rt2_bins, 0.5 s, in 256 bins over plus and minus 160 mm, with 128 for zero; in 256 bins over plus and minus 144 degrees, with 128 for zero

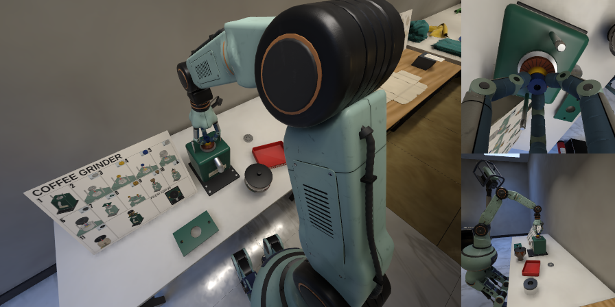R 479 105 971, 0 0 -100, -100 -5 0, 19, tips 0 -19 146, 14 10 146, -15 8 146. Base. Head -22 53. Camera 44 182 1452, 55 -22 -80, -37 -93 0

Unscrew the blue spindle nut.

0 128 128 128 128 128 114 207 128 119 131 137 135 132 119 133 132 128 128 128 128 128
